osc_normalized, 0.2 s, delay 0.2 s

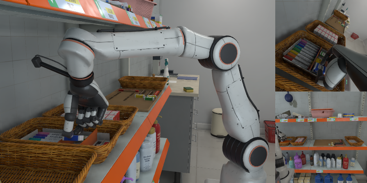R 584 223 61, 14 19 -97, 5 -98 -18, 11, tips 25 44 155, 25 88 157, 9 64 89, -14 61 80, -31 59 72. Base. Camera 223 937 357, 22 -96 -19, -97 -23 1

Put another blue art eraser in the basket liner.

[0.008, -0.002, -0.048, 0.060, -0.029, -0.015, 1.00, 0.000, 0.000, 0.000, 0.000, 0.000, 0.000, 0.000, 0.000, 0.000, 0.000, 0.000, 0.000, 0.000, 0.000, 0.000, 0.000, 0.000, 0.000]
